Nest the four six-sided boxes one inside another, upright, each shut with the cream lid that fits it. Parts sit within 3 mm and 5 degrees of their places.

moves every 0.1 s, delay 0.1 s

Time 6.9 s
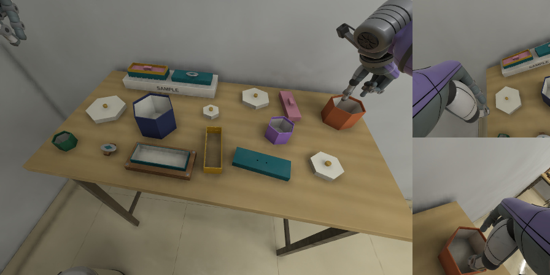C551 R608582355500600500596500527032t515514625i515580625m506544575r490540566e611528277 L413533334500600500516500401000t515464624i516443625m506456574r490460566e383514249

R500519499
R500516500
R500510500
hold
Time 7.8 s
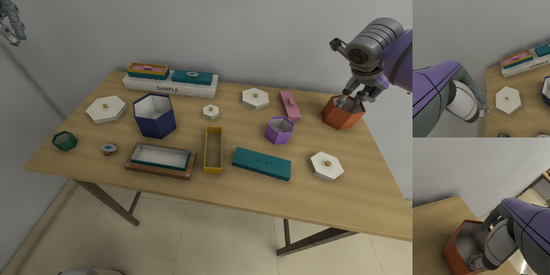C551 R608590355500600500596500527036t515512625i515582625m506544575r490540566e610531278 L413533334500600500516500401000t515464624i516443625m506456574r490460566e382514249

Rt500483500i500512501
Rt500481499i500515500
Rt500478497i500521497
Rt500476494i500524494
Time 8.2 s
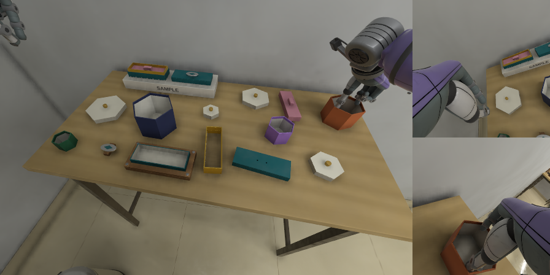C551 R608590355500600500596500527041t515508627i515584628m506544575r490540566e610531278 L413533334500600500516500401000t515464624i516443625m506456574r490460566e383514249

Rt500473493i500528493
Rt500471492i500531492
Rt501468491i500533490
Rt500465490i500535489
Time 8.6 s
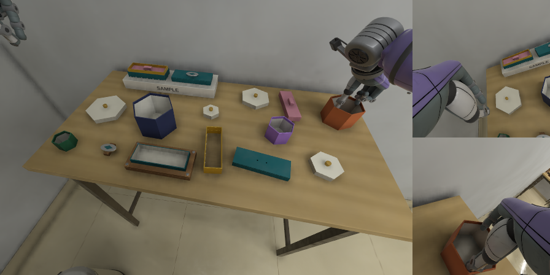C551 R608590355500600500596500527041t515509627i515585628m506544575r490540566e610531278 L413533334500600500516500401000t515464624i516443625m506456574r490460566e383514249

Rt500461488i500536487
Rt499459487i500539486
Rt500456485i500541484
R501499500i500544483
R500493500t500456485i501545482
R500484500t500455484
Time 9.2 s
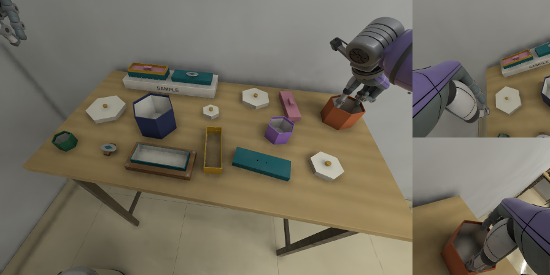C551 R608590355500600500596500527041t516508627i515585628m506544575r490540566e610531278 L413533334500600500516500401000t515464624i516443625m506456574r490460566e383514249

R500471500t500454484
R499461500
R491453500500497500500t501454483
R481454499500493500500e499484501
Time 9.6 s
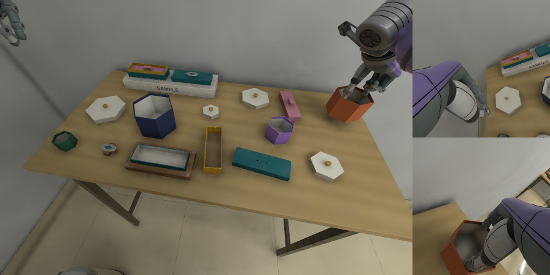C551 R608579355500600500596500527041t516508626i515584628m506544575r490540566e611528277 L413533334500600500516500401000t515464624i516443625m506456574r490460566e382514249

R465464498500489500500
R452477498500487500500t501454483
R444489498499485500500
R444495498499484500500
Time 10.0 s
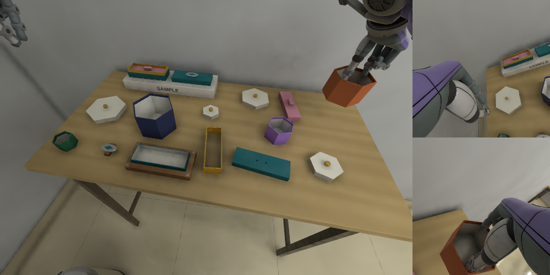C551 R595564355500600501592500540041t516507627i516584628m506544575r490540566e609523279 L413533334500600500516500401000t515464624i516443625m506456574r490460566e382514249

R443498498500483500500
R443499497500482500500
R442500497500481500500t499454483e486495515
R443500497500481501500e482494517
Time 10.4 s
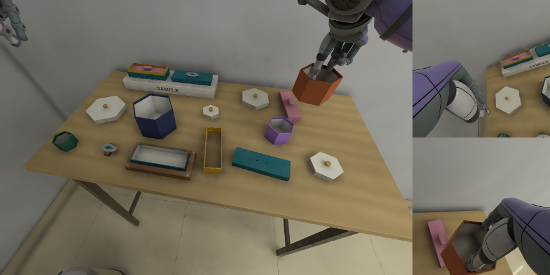C551 R571562354500600500579499562041t517508627i516584628m506544575r490540566e604523285 L413533334500600500516500401000t515464624i516443625m506456574r490460566e382514249

R445499498500481501500e481495517
R444500497499480501500t500454483
R446501497499481500500
R445500498500480500500t501454483
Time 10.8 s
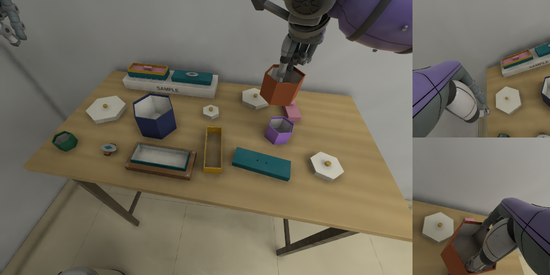C551 R547562352500600500558500581041t516508626i516584628m506544575r490540566e596520292 L413533334500600500516500401000t515464624i516443625m506456574r490460566e382514249

R444500498501480501500
R444500498500480501500
R444499497500480500500
R445499498500481500500t500455483
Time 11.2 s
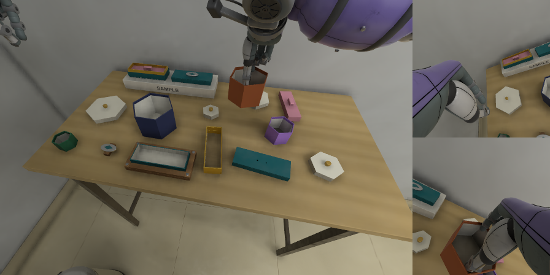C551 R523562351500600500532500595042t516507627i516583628m506544575r490540566e585520299 L413533334500600500516500401000t515464624i516443625m506456574r490460566e382514249

R443500497500480501500
R443500497500481501500
R444500497500482500500t501455483
R443500498501483500500e461497510
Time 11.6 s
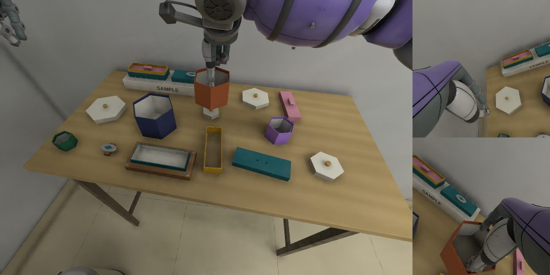C551 R499562350500600500504500600042t516507627i516583628m506544575r490540566e572520306 L413533334500600500516500401000t515464624i516443625m506456574r490460566e382514249

R442500498501484501500e460497508
R443500497500485501500i501547482
R448501497500487501500
R455503498500489501500t499456483
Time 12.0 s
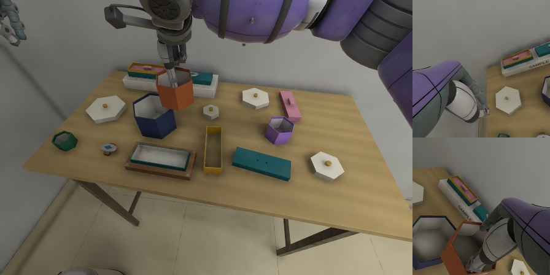C551 R475562349500600500480500598042t516506627i516582628m506544575r490540566e554519309 L413533334500600500516500401000t515464624i516443625m506456574r490460566e383514249

R466505499501492500500t499457483
R478505499501495500500
R490503500
R498501500t499458483
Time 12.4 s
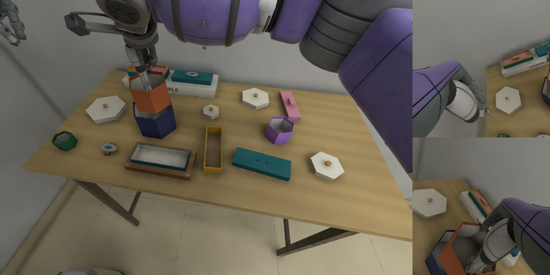C551 R460564348501600500468500595043t516504626i516580628m506544575r490540566e542520309 L413533334500600500516500401000t515464624i516443625m506456574r490460566e383514249

Rt498458483
hold
R500500500
R499506501t499458483
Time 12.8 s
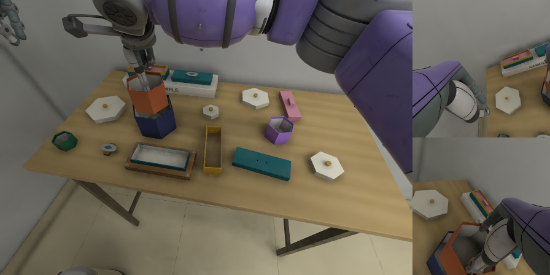C551 R459564348500600500468500595043t515504626i516580628m506544575r490540566e542520309 L413533334500600500516500401000t515464624i516443625m506456574r490460566e382514249

R499513502t500458483
R499525502
R500534501
R500540500t500458483
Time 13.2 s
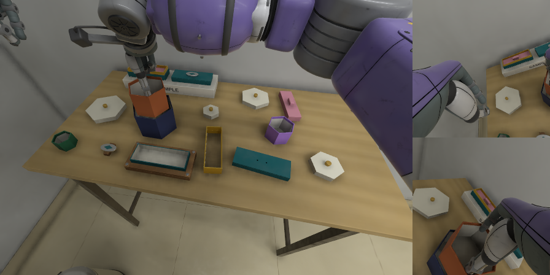C551 R459569349500600500468500595043t515504627i516580628m506544575r490540566e541523310 L413533334500600500516500401000t515464624i516443625m506456574r490460566e383514249

R500538500
R500533500
R500523500t501458483
R500512500
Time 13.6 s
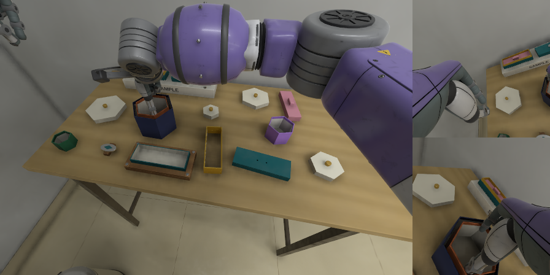C551 R459585349500600500468500595043t516504627i516580628m506544575r490540566e541531310 L413533334500600500516500401000t515464624i516443625m506456574r490460566e383514249

hold
hold
hold
hold
R501500499t500466488i500542487
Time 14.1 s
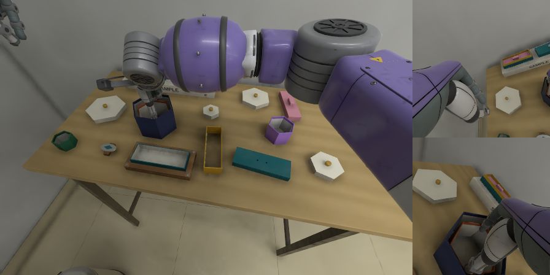C551 R459588349500600500468500595043t516504627i516580628m506544575r490540566e541533310 L413533334500600500516500401000t515464624i516443625m506456574r490460566e383514249

R501501499t499489497i499519496
Rt499500498i499514497
Rt499501498i499507499
Rt499500500i500492499m500500499r500500499
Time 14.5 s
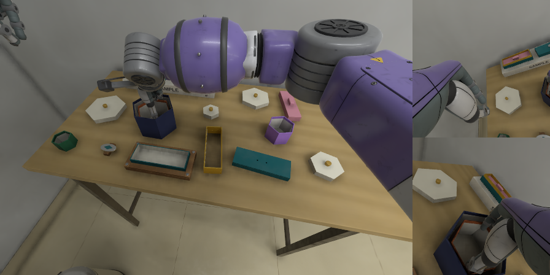C551 R459589348500600500468500595040t516509626i515585626m506544575r490540566e541533310 L413533334500600500516500401000t515464624i516443625m506456574r490460566e382514249

Rt500514499i501478497m500500497r500500497
Rt501520498i502477497
Rt500495499i500512500m500500501r500500501
Rm500500502
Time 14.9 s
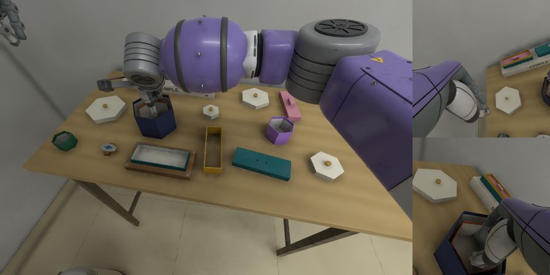C551 R459589348500600500468500595016t516523624i517565624m506544572r490540563e541533310 L413533334500600500516500401000t515464624i516443625m506456574r490460566e382514249

Ri498519501
hold
hold
Rt500496500i500503500
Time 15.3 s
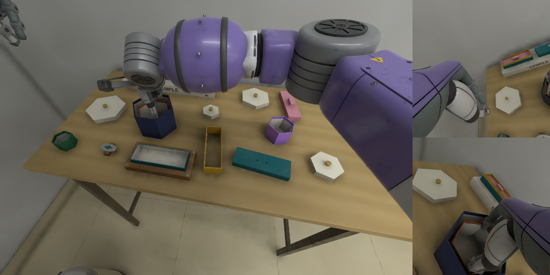C551 R459589348500600500468500595040t515509625i515585625m506544574r490540566e541533310 L413533334500600500516500401000t515464624i516443625m506456574r490460566e383514249

Rt500499500i500501500
Rt500506500i500495500
Rt500510500i500489500
Rt500510500i500489500
Rt500509500i500488500
Rt500509500i500494500
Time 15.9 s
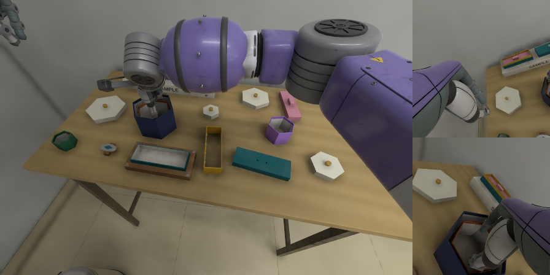C551 R459589348500600500468500595028t515517625i515576626m506544574r490540566e541533310 L413533334500600500516500401000t515464624i516443625m506456574r490460566e383514249

Rt500503500i500495500
Rt500504500
Rt500510497i501487497m500500499r500500499
R500499500t500502500i500499500m500500501r500500501
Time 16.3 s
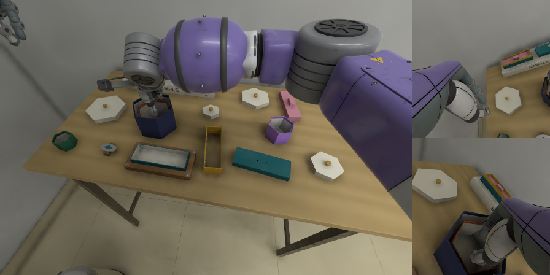C551 R459589348500600500468500595018t515524625i515569626m506544574r490540566e541533310 L413533334500600500516500401000t515464624i516443625m506456574r490460566e383514249

Rt500499500m500500501
R500494500m500500501r500500501
R500487500
R505480499500501500500
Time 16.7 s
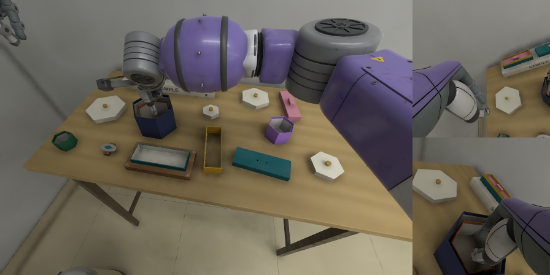C551 R459588348500600500468500595014t515526624i515567626m506544575r490540566e541532310 L413533334500600500516500401000t515464624i516443625m506456574r490460566e383514249

R514475498500502500500
R528477497500505500500
R543486495500508500500
R552494494500510500500
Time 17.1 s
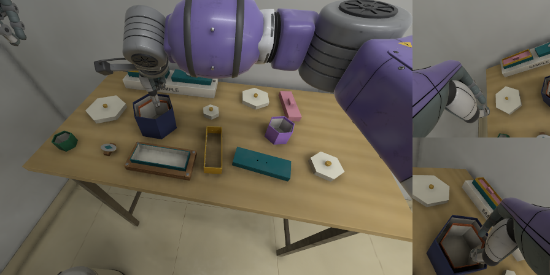C551 R465578348500600501472499596015t515526624i515568626m506544575r490540566e547527310 L413533334500600500516500401000t515464624i516443625m506456574r490460566e383514249

R555498494499512500500
R555500494499513499500
R555501493499514499500
R554501493500514500500
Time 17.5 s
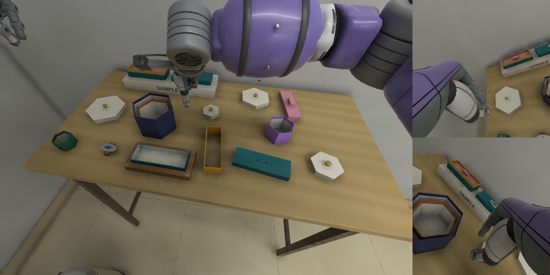C551 R487577345500600501488499599015t515526624i515568626m506544575r490540566e566526308 L413533334500600500516500401000t515464624i516443625m506456574r490460566e382514249

R555500493500514500500
R555500494499514499500
R554500494499514499500
R554501494500514500500
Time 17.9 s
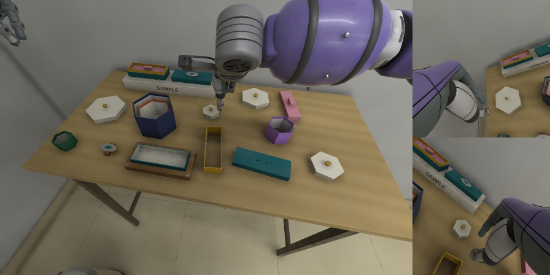C551 R510577342500600501509499600015t515526624i515568626m506544575r490540566e583526301 L413533334500600500516500401000t515464624i516443625m506456574r490460566e382514249

R554501494500514500500
R554502493499513499500
R554505493499513499500
R550510494500511500500
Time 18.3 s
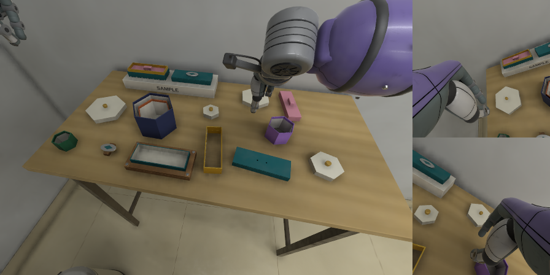C551 R533577340500600501528499596015t515526624i515568626m506544575r490540566e598527291 L413533334500600500516500401000t515464624i516443625m506456574r490460566e382514249

R544515495500509500500
R531517496500507499500e515502482
R518518498499505499500
R508514500
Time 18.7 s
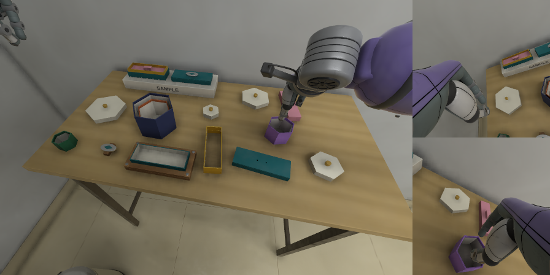C551 R551583337500600501541500591015t515526624i515568626m506544575r490540566e609529280 L413532334500600500516500401000t515464624i516443625m506456574r490460566e382514249

R503508500500501500500
hold
hold
R499508500
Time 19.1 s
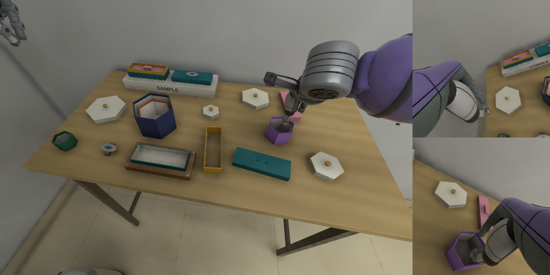C551 R554586337500600500543500590015t515526624i515568626m506544575r490540566e610530279 L413533334500600500516500401000t515464624i516443625m506456574r490460566e382514249

R498516500
R499519500
R500515501
R500510500
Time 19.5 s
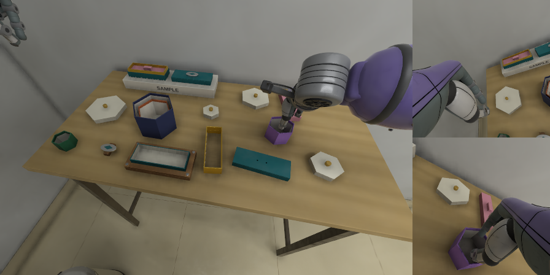C551 R553591337500600501543499590015t515526624i515568626m506544575r490540566e609532279 L413533334500600500516500401000t515464624i516443625m506456574r490460566e382514249

hold
hold
hold
Rt500495500i500505500
Rt500490500i500511500
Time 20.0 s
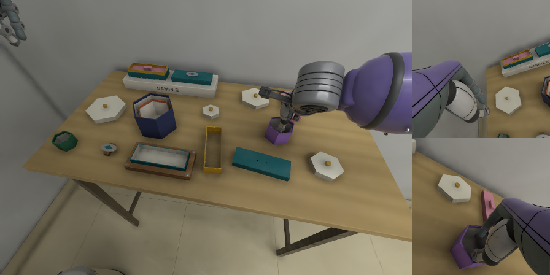C551 R553594337500600500543500590015t515526624i515568626m506544575r490540566e609533280 L413533334500600500516500401000t515464624i516443625m506456574r490460566e382514249

Rt500485500i500515500
Rt500485500i500515500
Rt499482500i499517500
Rt499480500i499520499
Rt499477500i499522499
Rt499474499i499525498
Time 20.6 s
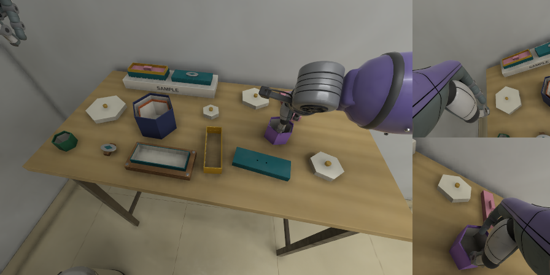C551 R553594337500600501543499590022t516521624i516573625m506544575r490540566e609533280 L413533334500600500516500401000t515464624i516443625m506456574r490460566e382514249

Rt499471499i499528498
Rt499469497i499531497
Rt499466497i499534497
Rt499464496i498536496
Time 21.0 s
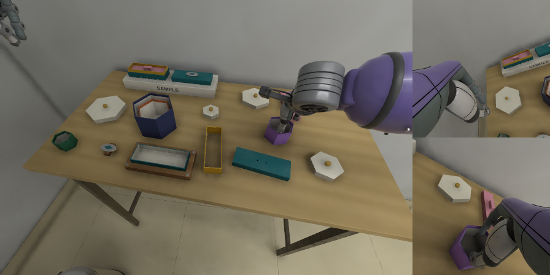C551 R553594337500600500543500590023t516520624i516573625m506544575r490540566e609533280 L413533334500600500516500401000t515464624i516443625m506456574r490460566e383514249

Rt500461496i498539495
Rt499460494i498542493
Rt499461494i498544492
Rt500462494i498545492
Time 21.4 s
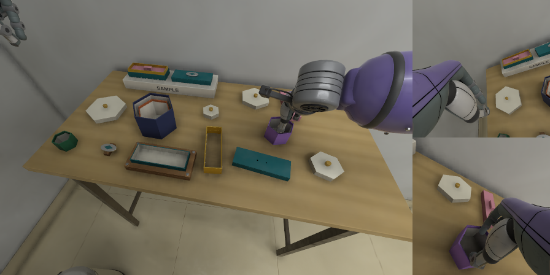C551 R553594337500600500543500590023t516520625i516573625m506544575r490540566e609532280 L413533334500600500516500401000t515464624i516443625m506456574r490460566e383514249

Rt502464496i498546492
Rt503466496
Rt503469497
Rt503470497i499544491
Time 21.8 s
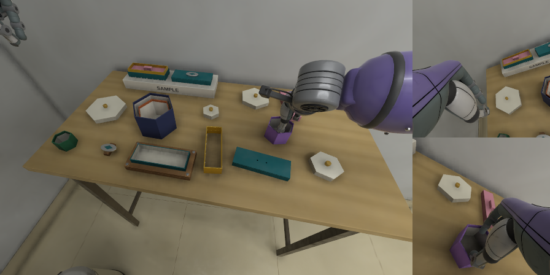C551 R553594337500600500543500590022t516523624i516575626m506544575r490540566e609532280 L413533334500600500516500401000t515464624i516443625m506456574r490460566e383514249

Rt504471498
Rt504470498
hold
Rt502467500
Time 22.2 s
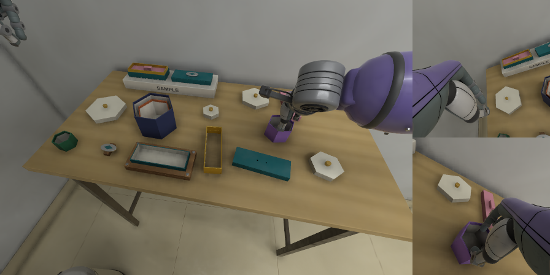C551 R553594337500600500543500590020t518528621i516581626m506544575r490540566e609532280 L413533334500600500516500401000t515464624i516443625m506456574r490460566e383514249

Rt501467500
hold
hold
hold
Rt500467500
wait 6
Ri498536491
hold
hold
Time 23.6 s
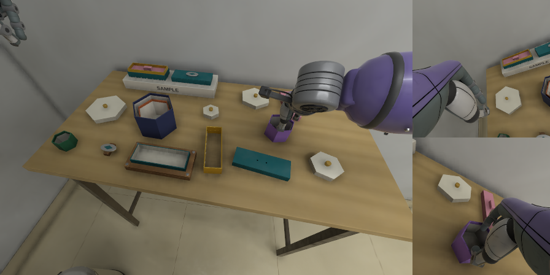C551 R553594337500600500543500590019t518529620i515582626m506544575r490540566e609533280 L413533334500600500516500401000t515464624i516443625m506456574r490460566e383514249

Rt500466501
hold
hold
hold
hold
Ri499536491
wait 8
R500494500
R500485500
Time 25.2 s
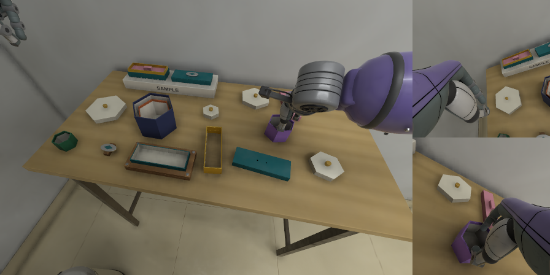C551 R553594337500600500543500590019t518529620i515582626m506544575r490540566e609533280 L413533334500600500516500401000t515464624i516443625m506456574r490460566e383514249

R500473500i499536491
R499464500
R495457501500498500500
R487454502500495500500
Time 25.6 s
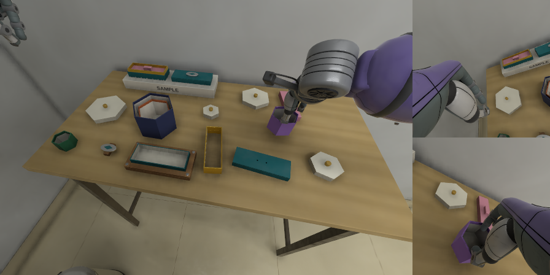C551 R553584337500600501543499590019t517529620i515582626m506544575r490540566e609530279 L413533334500600500516500401000t515464624i516443625m506456574r490460566e382514249

R471462503500492500500e484483518
R457475504499491500500
R449486506499489500500
R446492507500488500500
